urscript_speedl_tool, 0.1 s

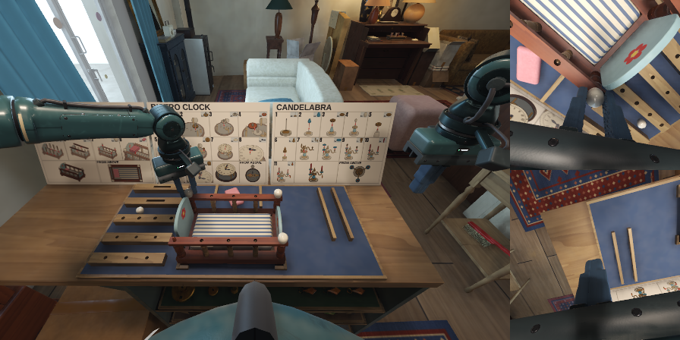R 332 295 287, 0 100 0, -100 0 2, 0. L -185 413 382, 0 100 0, -88 0 -48, 22. Base. Head 0 41. Camera 560, 0 66 75, 100 0 0

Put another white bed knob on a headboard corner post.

speedl(in_tool([0.000, 0.000, 0.000, 0.00, 0.00, 0.00]), a=5) # right
rq_move(255) # right
speedl(in_tool([-0.001, -0.001, 0.022, 0.00, 0.00, 0.00]), a=5) # left
rq_move(255) # left
set_base([0.000, 0.000, 0.00])
set_head([0.00, 0.00])
